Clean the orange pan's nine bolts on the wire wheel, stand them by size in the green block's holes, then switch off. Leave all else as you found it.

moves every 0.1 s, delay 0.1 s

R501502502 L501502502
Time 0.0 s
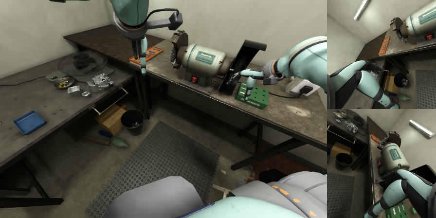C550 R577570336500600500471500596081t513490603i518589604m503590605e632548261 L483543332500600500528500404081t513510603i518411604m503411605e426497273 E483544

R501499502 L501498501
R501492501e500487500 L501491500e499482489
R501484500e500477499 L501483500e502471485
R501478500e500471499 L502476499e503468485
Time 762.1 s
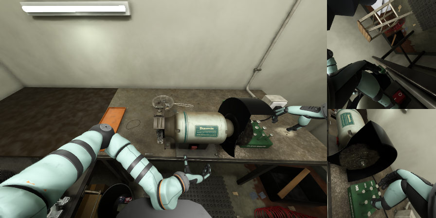C543 R616582319504600505451498587035t513516604i517563606m503563605e632570231 L534623299532525591409483537081t513510603i518411604m503410606e442585305 E502540

hold
hold
hold
hold
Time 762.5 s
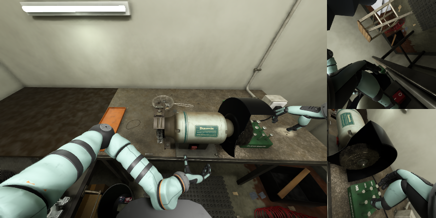C543 R616582319504600505451498587035t513516604i517563606m503563605e632570231 L534623299532525591409483537081t513510603i518411604m503410606e442585305 E502540

hold
hold
hold
hold
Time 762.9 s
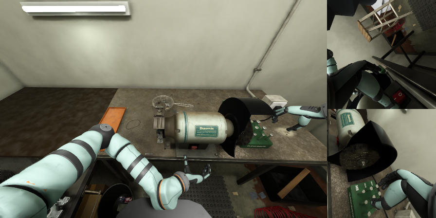C543 R616582319504600505451498587035t513516604i517563606m503563605e632570231 L534623299532525591409483537081t513510603i518411604m503410606e442585305 E502540

hold
hold
hold
hold
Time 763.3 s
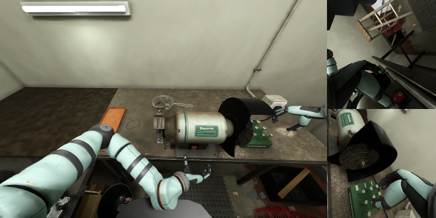C543 R616582319504600505451498587035t513516604i517563606m503563605e632570231 L534623299532525591409483537081t513510603i518411604m503410606e442585305 E502540

hold
hold
hold
hold
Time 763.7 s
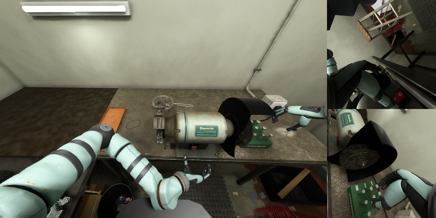C543 R616582319504600505451498587035t513516604i517563606m503563605e632570231 L534623299532525591409483537081t513510603i518411604m503410606e442585305 E502540

hold
hold
hold
hold
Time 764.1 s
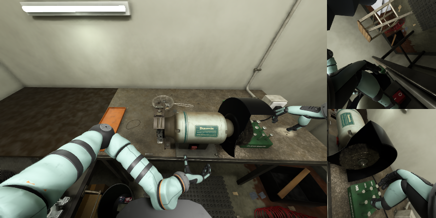C543 R616582319504600505451498587035t513516604i517563606m503563605e632570231 L534623299532525591409483537081t513510603i518411604m503410606e442585305 E502540

hold
hold
hold
hold
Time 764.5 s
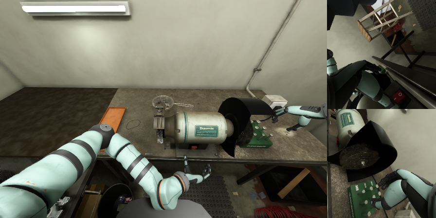C543 R616582319504600505451498587035t513516604i517563606m503563605e632570231 L534623299532525591409483537081t513510603i518411604m503410606e442585305 E502540

hold
hold
hold
hold
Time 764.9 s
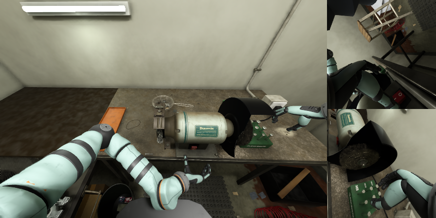C543 R616582319504600505451498587035t513516604i517563606m503563605e632570231 L534623299532525591409483537081t513510603i518411604m503410606e442585305 E502540

hold
hold
hold
hold
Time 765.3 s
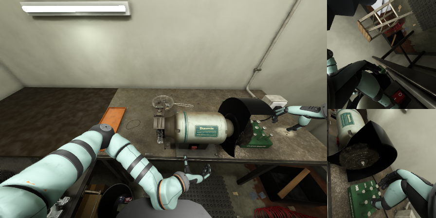C543 R616582319504600505451498587035t513516604i517563606m503563605e632570231 L534623299532525591409483537081t513510603i518411604m503410606e442585305 E502540

hold
hold
hold
hold
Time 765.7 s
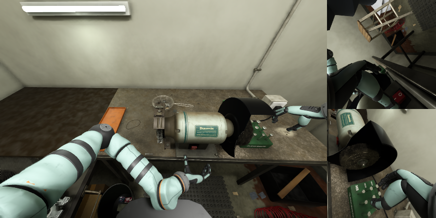C543 R616582319504600505451498587035t513516604i517563606m503563605e632570231 L534623299532525591409483537081t513510603i518411604m503410606e442585305 E502540

hold
hold
hold
hold
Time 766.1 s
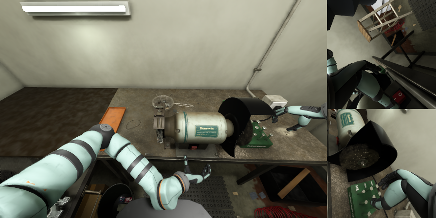C543 R616582319504600505451498587035t513516604i517563606m503563605e632570231 L534623299532525591409483537081t513510603i518411604m503410606e442585305 E502540

hold
hold
hold
hold
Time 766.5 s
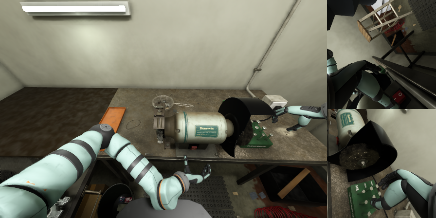C543 R616582319504600505451498587035t513516604i517563606m503563605e632570231 L534623299532525591409483537081t513510603i518411604m503410606e442585305 E502540

hold
hold
hold
hold
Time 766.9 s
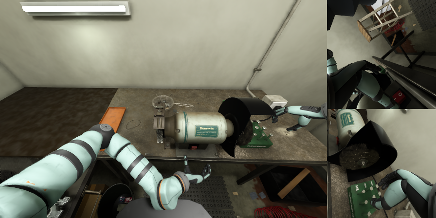C543 R616582319504600505451498587035t513516604i517563606m503563605e632570231 L534623299532525591409483537081t513510603i518411604m503410606e442585305 E502540

hold
hold
hold
hold
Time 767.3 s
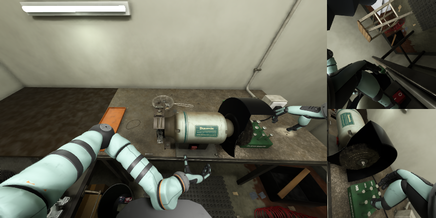C543 R616582319504600505451498587035t513516604i517563606m503563605e632570231 L534623299532525591409483537081t513510603i518411604m503410606e442585305 E502540

hold
hold
hold
hold
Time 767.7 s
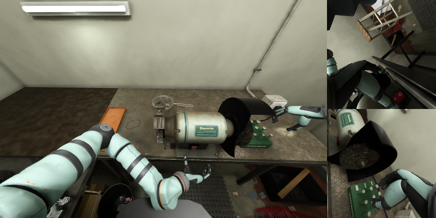C543 R616582319504600505451498587035t513516604i517563606m503563605e632570231 L534623299532525591409483537081t513510603i518411604m503410606e442585305 E502540

hold
hold
hold
hold
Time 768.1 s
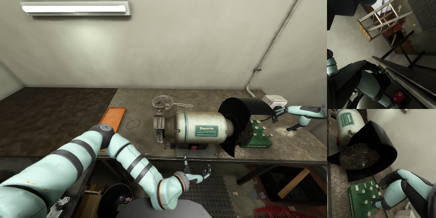C543 R616582319504600505451498587035t513516604i517563606m503563605e632570231 L534623299532525591409483537081t513510603i518411604m503410606e442585305 E502540

hold
hold
hold
hold
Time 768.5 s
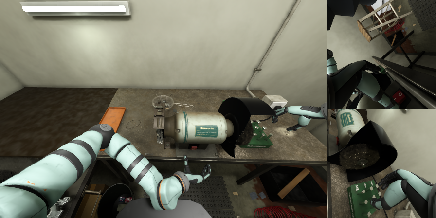C543 R616582319504600505451498587035t513516604i517563606m503563605e632570231 L534623299532525591409483537081t513510603i518411604m503410606e442585305 E502540

hold
hold
hold
hold
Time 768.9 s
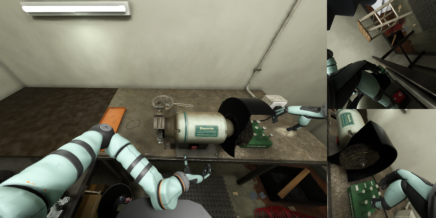C543 R616582319504600505451498587035t513516604i517563606m503563605e632570231 L534623299532525591409483537081t513510603i518411604m503410606e442585305 E502540

hold
hold
hold
hold
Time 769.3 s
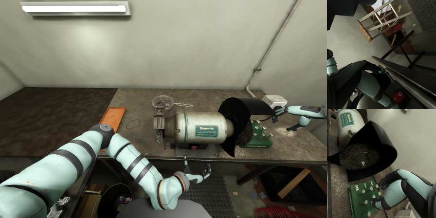C543 R616582319504600505451498587035t513516604i517563606m503563605e632570231 L534623299532525591409483537081t513510603i518411604m503410606e442585305 E502540

hold
hold
hold
hold
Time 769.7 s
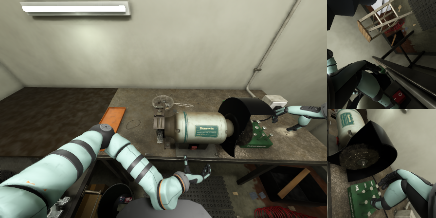C543 R616582319504600505451498587035t513516604i517563606m503563605e632570231 L534623299532525591409483537081t513510603i518411604m503410606e442585305 E502540

hold
hold
hold
hold
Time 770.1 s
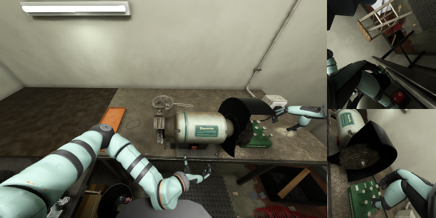C543 R616582319504600505451498587035t513516604i517563606m503563605e632570231 L534623299532525591409483537081t513510603i518411604m503410606e442585305 E502540

hold
hold
hold
hold
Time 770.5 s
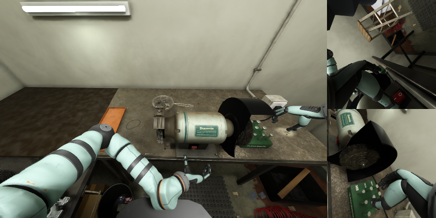C543 R616582319504600505451498587035t513516604i517563606m503563605e632570231 L534623299532525591409483537081t513510603i518411604m503410606e442585305 E502540

hold
hold
hold
hold
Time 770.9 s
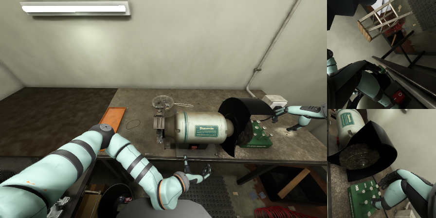C543 R616582319504600505451498587035t513516604i517563606m503563605e632570231 L534623299532525591409483537081t513510603i518411604m503410606e442585305 E502540

hold
hold
hold
hold
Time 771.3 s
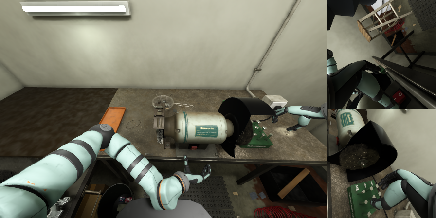C543 R616582319504600505451498587035t513516604i517563606m503563605e632570231 L534623299532525591409483537081t513510603i518411604m503410606e442585305 E502540

hold
hold
hold
hold
